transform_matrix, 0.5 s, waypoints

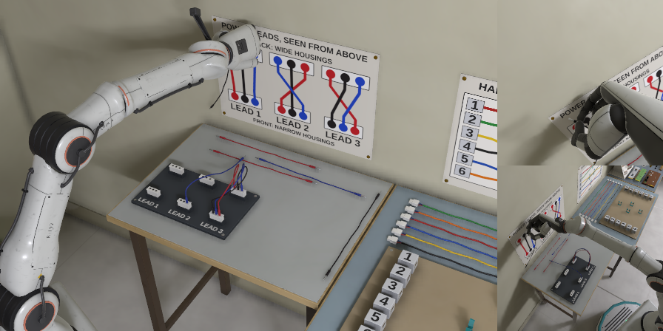R 843 315 1145, 22 86 -46, 97 -25 0, 0, tips 25 55 155, 27 74 157, 10 64 89, -15 61 79, -31 59 72. Base. Camera -66 -1007 2030, 45 62 -64, 78 -62 -6
matrix: 0.115 0.968 0.223 0.843 0.443 -0.251 0.861 0.315 0.889 0.000 -0.458 1.145; gripper: 0.000; thumb: 0.025 0.055 0.155; index: 0.027 0.074 0.157; middle: 0.010 0.064 0.089; ring: -0.015 0.061 0.079; little: -0.031 0.059 0.072
base: 0.000 0.000 0.000

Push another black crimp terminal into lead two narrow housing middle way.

matrix: 0.114 0.968 0.222 0.881 0.439 -0.250 0.863 0.218 0.891 -0.001 -0.454 1.129; thumb: 0.026 0.061 0.152; index: 0.028 0.070 0.156; little: -0.030 0.059 0.072
